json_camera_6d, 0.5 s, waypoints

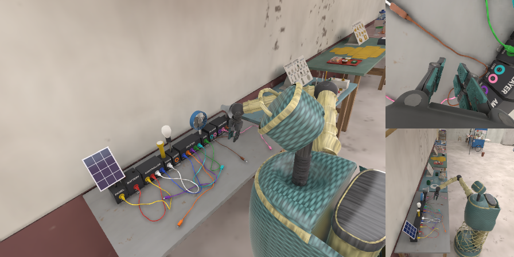R 281 60 1528, -1 76 65, -76 -43 49, 30. Base. Camera 976, -14 -84 -52
{"arm": {"position": [0.281, 0.060, 1.528], "rotation": [-0.654, 0.484, -0.581, -0.756, -0.428, 0.495], "gripper": 0.030}, "base": [0.000, 0.000, 0.000]}

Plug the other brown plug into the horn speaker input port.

{"arm": {"position": [0.289, 0.096, 1.471], "rotation": [0.041, 0.529, -0.848, -0.997, 0.079, 0.001], "gripper": 0.030}, "base": [0.000, 0.000, 0.000]}
